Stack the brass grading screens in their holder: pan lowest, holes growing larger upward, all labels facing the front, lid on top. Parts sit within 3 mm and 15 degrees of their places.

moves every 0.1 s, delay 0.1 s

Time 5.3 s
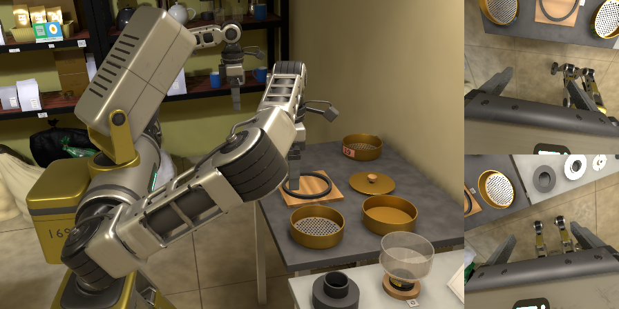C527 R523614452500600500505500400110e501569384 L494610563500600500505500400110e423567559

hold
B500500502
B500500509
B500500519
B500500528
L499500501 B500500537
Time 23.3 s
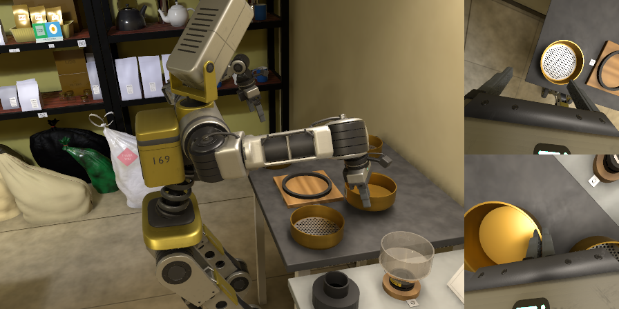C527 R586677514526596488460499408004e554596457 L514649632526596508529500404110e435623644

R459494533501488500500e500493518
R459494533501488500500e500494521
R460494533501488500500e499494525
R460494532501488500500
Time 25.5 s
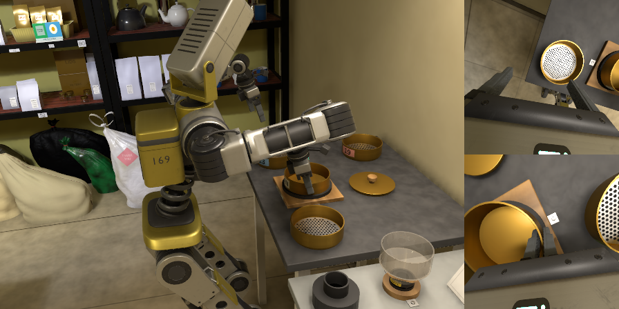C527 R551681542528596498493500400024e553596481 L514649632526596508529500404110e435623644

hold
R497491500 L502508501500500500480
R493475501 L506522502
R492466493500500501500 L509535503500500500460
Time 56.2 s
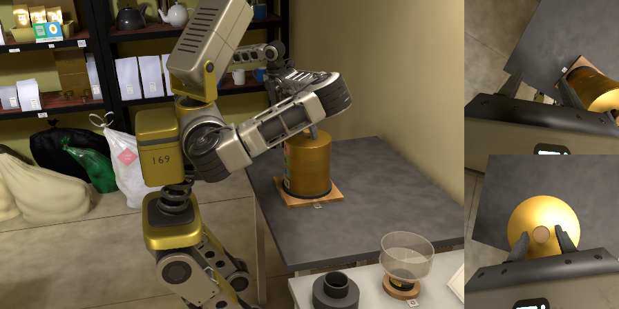C527 R551640561532591525563500422052e548578477 L535637616509599505553499415071e468597649

R491474492500501500500
R487475480498503503500e493483485
R483483469496506506507
R481494459494508509500
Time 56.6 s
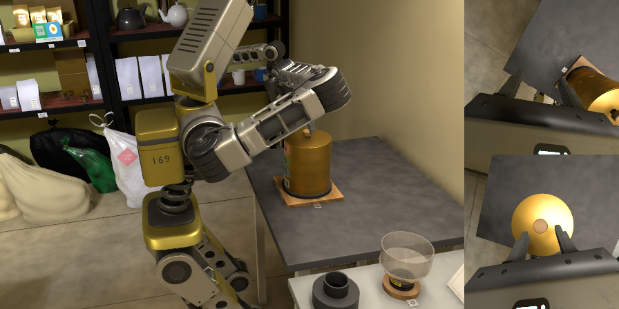C527 R548632556531592524561500421052e546573473 L535637616509599505553499415071e468597649

R478502454493509510513
R478506453493510510500
R479507456494509510504
R484506466495507508500
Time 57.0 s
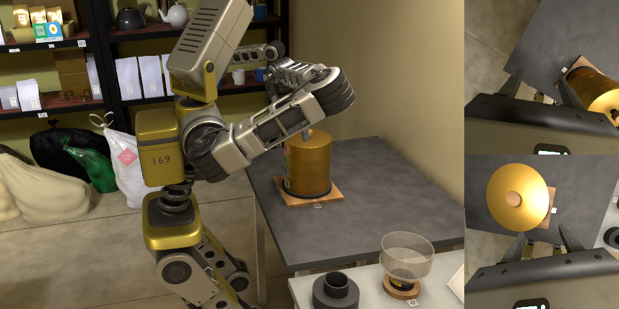C527 R539631538521597513551500414067e546571462 L535637616509599505553499415071e468597649

R490504477496505505500
R495502489
hold
R499501500500500501500
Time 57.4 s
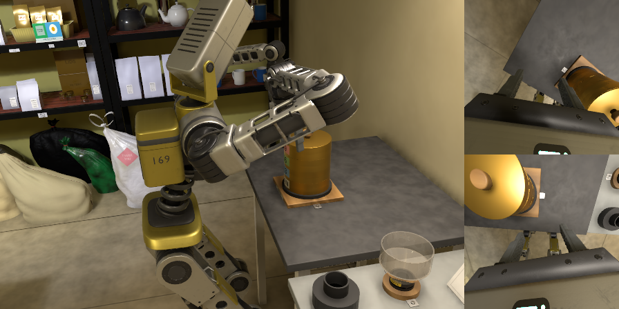C527 R534633528514599506544499410071e545572455 L535637616509599505553499415071e468597649

hold
R500500500
hold
hold
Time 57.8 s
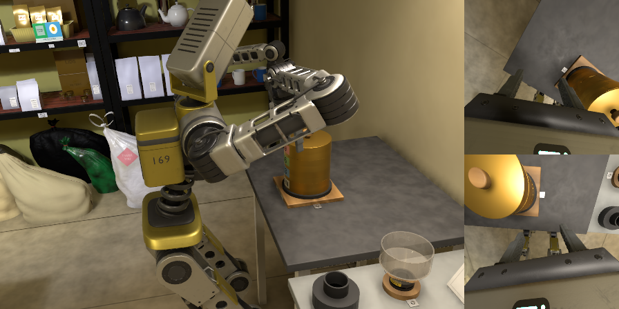C527 R534633528513599507544500410071e545573455 L535637616509599505553499415071e468597649

hold
hold
hold
hold
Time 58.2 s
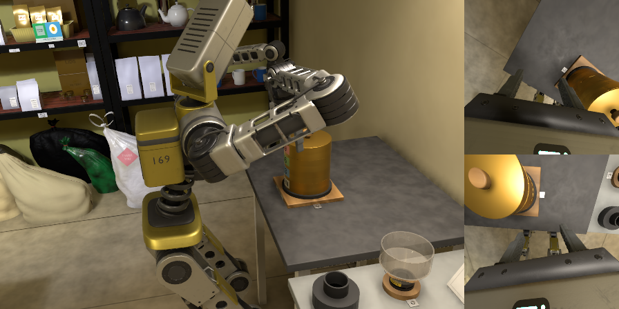C527 R534633528513599507544500410071e545573454 L535637616509599505553499415071e468597649

hold
hold
hold
hold
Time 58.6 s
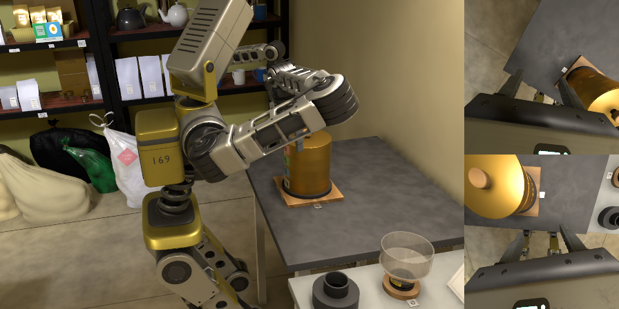C527 R534633528513599506544500410071e545573454 L535637616509599505553499415071e468597649

done
